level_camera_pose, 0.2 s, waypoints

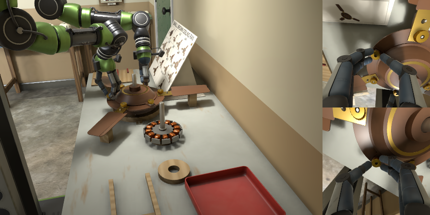R -218 433 1007, 5 100 -4, 84 -7 -54, 17, tips 0 -18 144, 12 15 146, -12 16 146. L -83 434 1113, -1 100 7, 14 7 -99, 15, tips 0 17 144, 12 -14 145, -12 -16 146. Base. Camera 526, -2 45 89, 100 4 0
R446608502505600496584493446017t500500500i500500500m500500500 L479609528499600507514507401015t500500500i500500500m500500500 B500500500

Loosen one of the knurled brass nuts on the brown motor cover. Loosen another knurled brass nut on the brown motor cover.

R446608502502600495530494405015t500502499 L479609528502600505446506416012t500497499i500502499m500500501
